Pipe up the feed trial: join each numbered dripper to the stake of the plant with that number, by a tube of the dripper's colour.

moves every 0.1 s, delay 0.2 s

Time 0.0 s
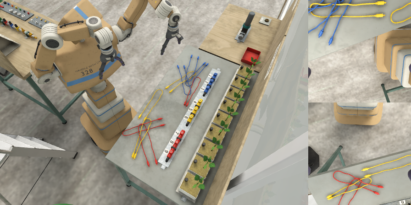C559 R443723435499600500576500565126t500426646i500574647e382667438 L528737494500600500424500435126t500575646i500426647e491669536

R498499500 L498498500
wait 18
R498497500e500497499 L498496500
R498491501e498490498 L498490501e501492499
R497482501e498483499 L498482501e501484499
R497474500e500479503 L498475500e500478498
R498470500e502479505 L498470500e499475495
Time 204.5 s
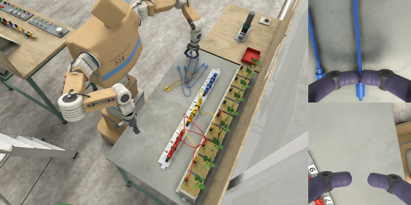C559 R472763366505600496437507577018t500483630i500517631e419679352 L574804537500600496405501532000t500508629i500493630e543704574

L494447465469516501500t500497498i500506497
L494449462467516500500
L494450461466516498500
L494451462467514496500
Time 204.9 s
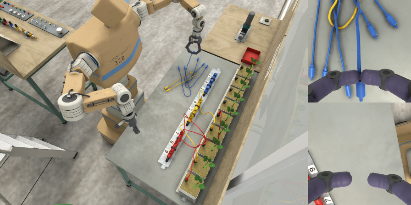C559 R472763366505600496437507577018t500483630i500517631e419679352 L572782525494593464412512546000t500509630i500493631e536700584

L494448462468512495500t500495498i500507496
L494446463471511495500t500495497i500508495e496498505
L494444465475509495500
L494441466478507494500t500494496i500510494
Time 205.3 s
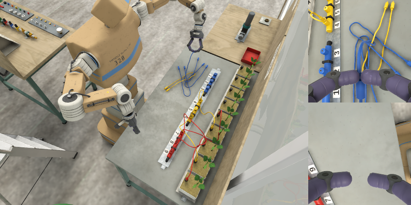C559 R472763366505600496437507577018t500483630i500517631e419679352 L570761508487569429424539551001t500510630i500492631e532702590

L494441470481505495500
L495439472484504495500t500493496i500512493
L495437476487503496500
L495437479490502496500t500492495i500513492
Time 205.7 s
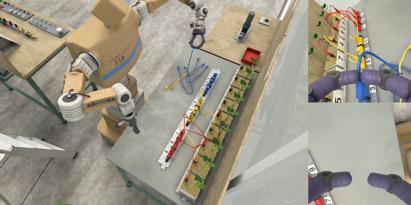C559 R472763366505600496437507577018t500483630i500517631e419679352 L568738494483546413433560544001t500509630i500492631e531700590

L496434483491501497500t500491495i500514491
L496432485493501497500
L497432489494501498500t500490494i500515490e507480486
L497431491495501498500t500489493i500516489e506475486
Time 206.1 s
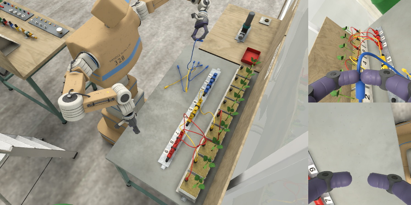C559 R472763366505600496437507577018t500483630i500517631e419679352 L567715486483534408438569537000t500509630i500492631e532697588

L498431493i500517488
L498431495497500499500
L498436496t500488492i500519487
L498443498
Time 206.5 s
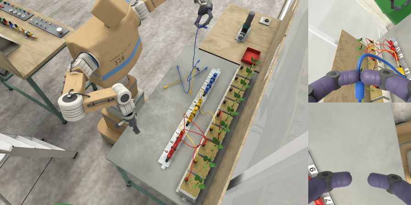C559 R472763366505600496437507577018t500483630i500517631e419679352 L567688482482528406440573533000t500509630i500492631e535687583

L498455499t500487491i500520486
L498471500i500521485
L498486500
Lt500486490i500522484
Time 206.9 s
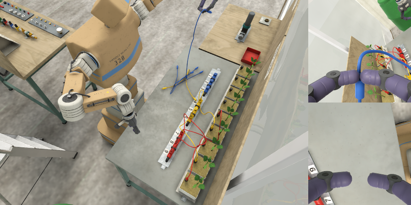C559 R472763366505600496437507577018t500483630i500517631e419679352 L566661480482526405440574532000t500509630i500492632e535675575

Lt500485489i500523483
hold
Lt500484488i500524481
hold
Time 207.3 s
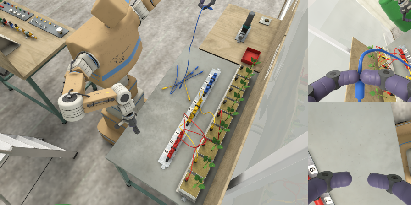C559 R472763366505600496437507577018t500483630i500517631e419679352 L566658480482526405440574532000t500509631i500492632e535673573

Li500525480
hold
Lt500483487i500526479
Li500527478
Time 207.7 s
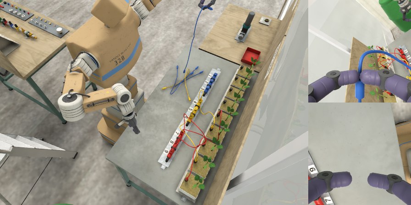C559 R472763366505600496437507577018t500483630i500517631e419679352 L566658480482526405440574532000t500509630i500492632e535673573

Lt500482486i500527477
hold
Lt500481485i500529476
hold
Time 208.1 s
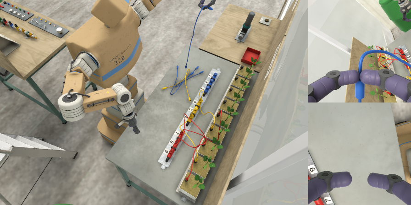C559 R472763366505600496437507577018t500483630i500517631e419679352 L566658480482526405440574532000t500509630i500492632e535673573

Lt500480484i500530474
hold
Lt500479483i500531472
hold
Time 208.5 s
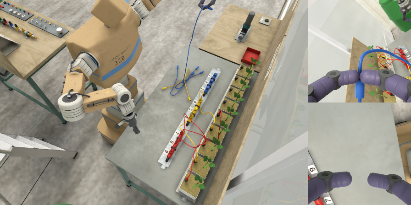C559 R472763366505600496437507577018t500483630i500517631e419679352 L566658480482526405440574532000t500509631i500492632e535673573

Lt500479482i500532471
hold
Lt500478481i500533469
hold
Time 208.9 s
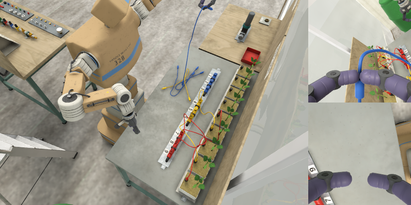C559 R472763366505600496437507577018t500483630i500517631e419679352 L566658480482526405440574532000t500508631i500492632e535673573

Lt500477480i500534467
hold
hold
Lt500476479i500535465
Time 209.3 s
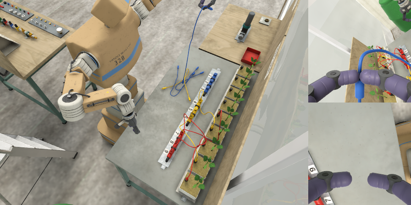C559 R472763366505600496437507577018t500483630i500517631e419679352 L566658480482526405440574532000t500508631i500492632e535673573

hold
Lt500475477i500536463
hold
Li500537461
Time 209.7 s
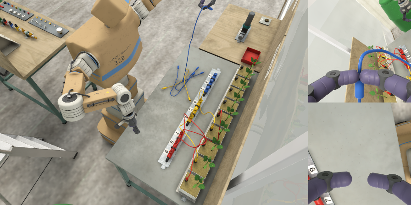C559 R472763366505600496437507577018t500483630i500517631e419679352 L566658480482526405440574532000t500508631i500492632e535673573

Lt500474476
hold
Lt500474475i500538459
Lt500473474i500538457
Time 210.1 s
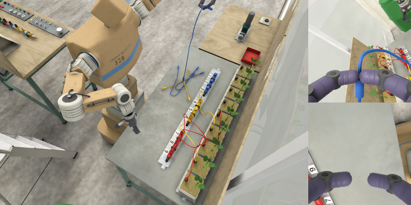C559 R472763366505600496437507577018t500483630i500517631e419679352 L566658480482526405440574532000t500508631i500492632e535673573

hold
hold
hold
hold
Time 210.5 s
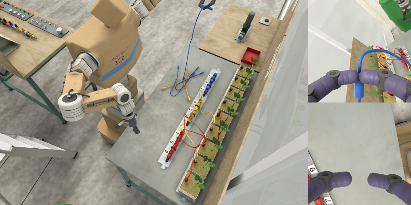C559 R472763366505600496437507577018t500483630i500517631e419679352 L566658480482526405440574532000t500508631i500492632e535673573

hold
hold
hold
hold
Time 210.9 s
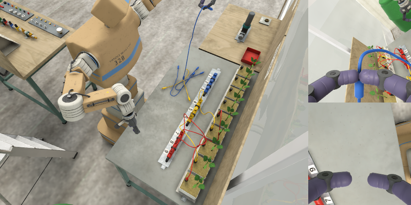C559 R472763366505600496437507577018t500483630i500517631e419679352 L566658480482526405440574532000t500508631i500492632e535673573

hold
hold
hold
hold
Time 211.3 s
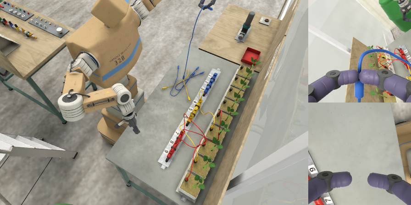C559 R472763366505600496437507577018t500483630i500517631e419679352 L566658480482526405440574532000t500508631i500492632e535673573

hold
hold
hold
hold
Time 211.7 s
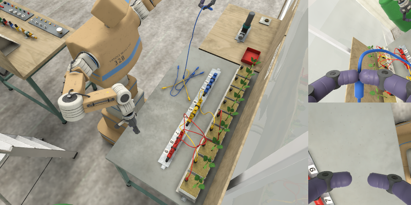C559 R472763366505600496437507577018t500483630i500517631e419679352 L566658480482526405440574532000t500508631i500492632e535673573

hold
hold
hold
hold
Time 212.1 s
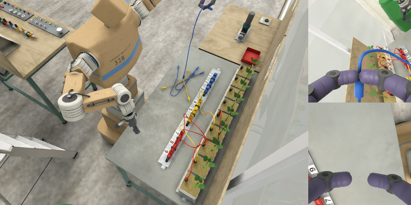C559 R472763366505600496437507577018t500483630i500517631e419679352 L566658480482526405440574532000t500508631i500492632e535673573

hold
hold
hold
hold
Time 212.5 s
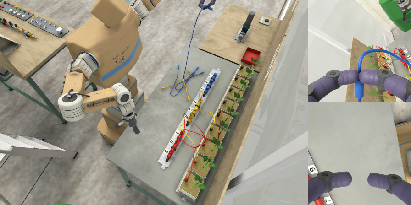C559 R472763366505600496437507577018t500483630i500517631e419679352 L566658480482526405440574532000t500508631i500492632e535673573

hold
hold
hold
hold
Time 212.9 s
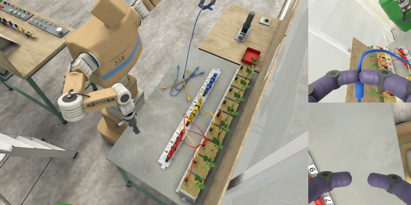C559 R472763366505600496437507577018t500483630i500517631e419679352 L566658480482526405440574532000t500508631i500492632e535673573

hold
hold
hold
hold
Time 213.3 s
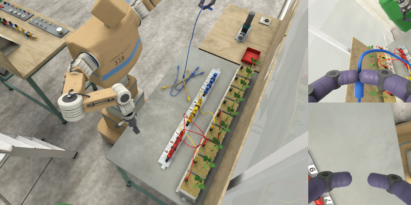C559 R472763366505600496437507577018t500483630i500517631e419679352 L566658480482526405440574532000t500508631i500492632e535673573

hold
L495502494499500500500
L491507486497500500500
L483516472496500501500e509522503
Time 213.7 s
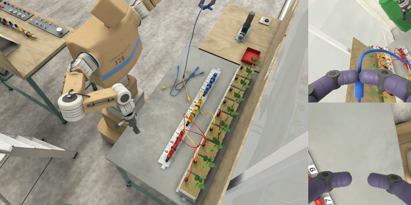C559 R472763366505600496437507577018t500483630i500517631e419679352 L566658480482526405440574532000t500508631i500492632e535673573

L477523460494500501500e511526500
L471528452492501501500e512527496
L469531449491500502500
L468534448492500503500
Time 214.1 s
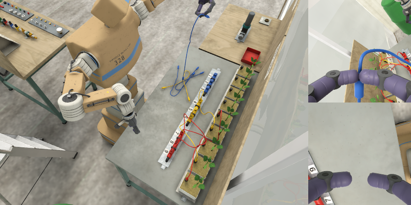C559 R472763366505600496437507577018t500483630i500517631e419679352 L561664470482522404440575528000t500508631i500492632e538680574

L469536449492499503500
L471542450493499503500
L475545455494498503500
L484552468498497504500e511525478
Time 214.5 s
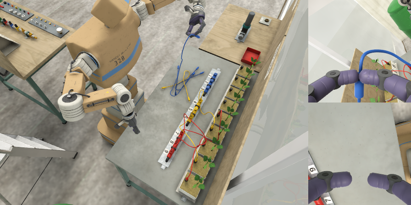C559 R472763366505600496437507577018t500483630i500517631e419679352 L549678448482511402437575520000t500508631i500492632e544690569

L494559482501495505500e506525487
L511558503505492507500e500521504
L525555520509489510500e495518517
L536544532511487511500e492509524
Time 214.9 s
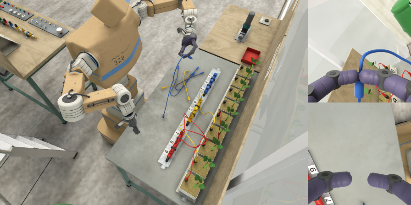C559 R472763365505600496437507577018t500483630i500517631e419678352 L543698434486506401432572514000t500508631i500492632e548699560

L542538536511485512500e490504526
L545533538509483512500e489503525
L546531538508480513500e489503523
L542533535507477513500e491504517
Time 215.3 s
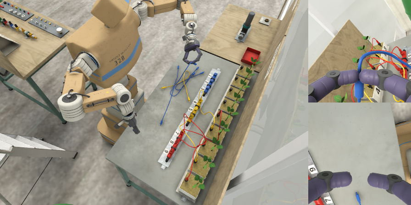C559 R471763366505600496437507577018t500483630i500517631e419679352 L557719445501518402420560510000t500508631i500492632e545705569

L539538533505474514500
L535543530501471513500
L532547527497469513500
L529552524492467511500
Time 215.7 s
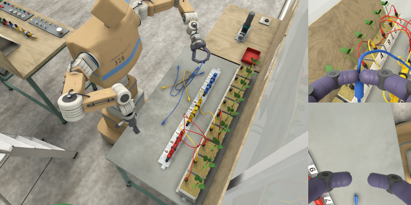C559 R472763366505600496437507577018t500483630i500517631e419679352 L576734460527530408411543488000t500508631i500492632e540707578

L527554521488466509500e502536486
L526557519483467506500
L526556516480470502500
L528555512479474498500
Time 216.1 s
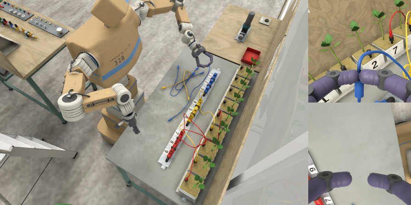C559 R472763366505600496437507577018t500483630i500517631e419679352 L589755470559529425420525446000t500508631i500492632e539717577

L528550506479479495500e487563448
L521534500484488493500e487546454
L513520497490494494500
L506507497
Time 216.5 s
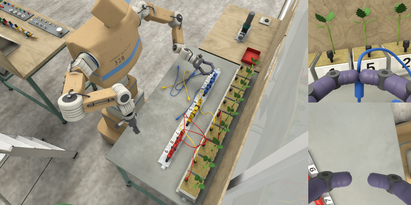C559 R472763366505600496437507577018t500483630i500517631e419679352 L600775476581514443442507419000t500508631i500492632e537741562

L501501498
hold
hold
hold
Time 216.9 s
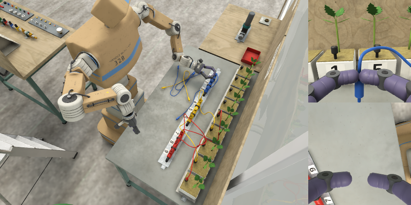C559 R471763366505600496437507577018t500483630i500517631e419679352 L606782475586502448448500414000t500508631i500492632e534748554

hold
hold
L500497500
hold
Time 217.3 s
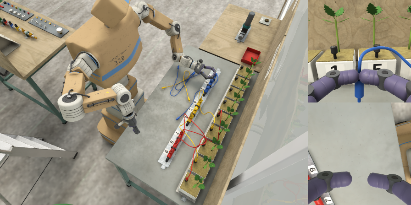C559 R472763366505600496437507577018t500483630i500517631e419679352 L606782475586502449449500414000t500508631i500492632e534749554

L499498501
hold
hold
hold
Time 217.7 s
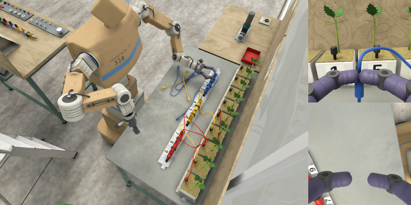C559 R472763366505600496437507577018t500483630i500517631e419679352 L606782475586502449449500414000t500508631i500492632e534748554

L498504500
L497510500
L497512500
L498510500
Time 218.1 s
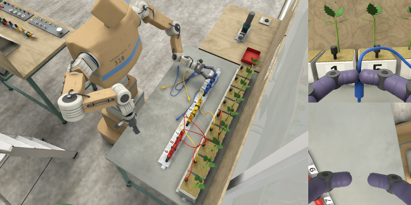C559 R472763366505600496437507577018t500483630i500517631e419679352 L606783475586502449449500414000t500508631i500492632e534749553

L500506501
L500504500
L501503500
L500502500
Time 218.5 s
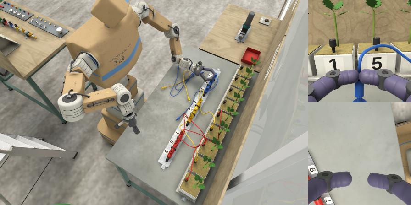C559 R472763366505600496437507577018t500483630i500517631e419679352 L606787475586502449449500414000t500508631i500492632e532752551

L499502502
L497504503
L496506504
L494509504
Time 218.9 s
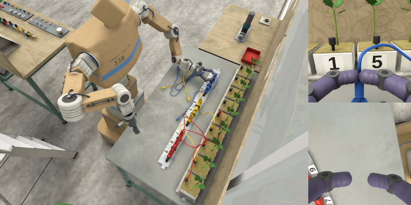C559 R471763366505600496437507577018t500483630i500517631e419679352 L606789474586502449449500414000t500508631i500492632e532752550

L494514504
L495517503
L496517503
L497512502
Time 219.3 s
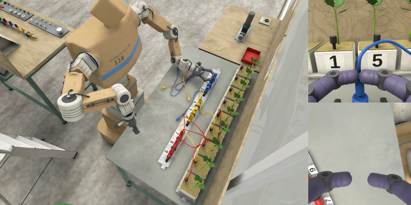C559 R471763366505600496437507577018t500483630i500517631e419679352 L605790475586501449449500414000t500507631i500492632e530754550

L498508502
L499503501
L500500501
L500497500501500500500
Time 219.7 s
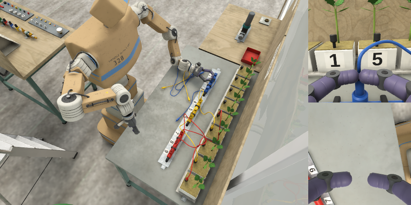C559 R471763365505600496437507577018t500483630i500517631e420679352 L605791475586500449449500414000t500507631i500492632e530755549

hold
hold
L499501501
L498504502
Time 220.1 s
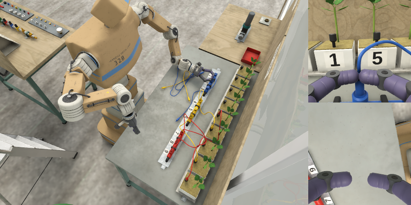C559 R472763366505600496437506577018t500483630i500517631e419679352 L605790475586502449449500414000t500507631i500492632e530754550

hold
hold
L499501501
L500499501
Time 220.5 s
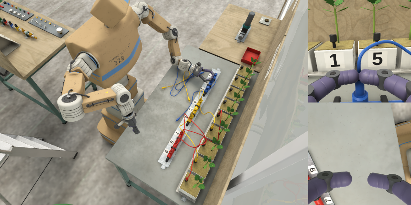C559 R471763366505600496437507577018t500483630i500517631e419679352 L605791475586501449449500414000t500507631i500492632e530754550

hold
L500498501
hold
hold
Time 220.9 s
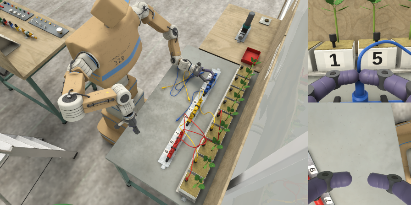C559 R472763366505600496437507577018t500483630i500517631e419679352 L605791475586502449449500414000t500507631i500492632e530754550

R498500499500506500500e501498501 L500499501
R497502496501515500500e501496502 Lt500480482i500531470
R496504492502529499500e498500500 L499500501t500496493i500511489
R496506488503542498500e496506497 L498499502t500508499i500494498
R494509485503551498500e495510496 L492498505501500501500t500510499i500490498
